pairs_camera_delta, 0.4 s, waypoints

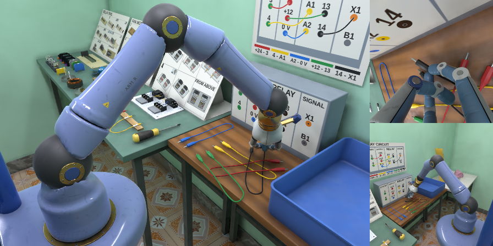R 260 74 940, 16 50 85, -21 86 -46, 13, tips 0 28 102, 8 -1 142, -7 -1 142. Base. Camera 582, -2 -86 -50

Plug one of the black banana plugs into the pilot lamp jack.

position x=+10 y=-70 z=-89 rotation rx=-4.3 ry=+17.8 rz=+16.1 grip=+3 thumb thumb_x=+0 thumb_y=+0 thumb_z=+0 index index_x=-17 index_y=-2 index_z=-10 middle middle_x=+16 middle_y=-2 middle_z=-9 | base forward=+0 left=+0 turn_left=+0.0
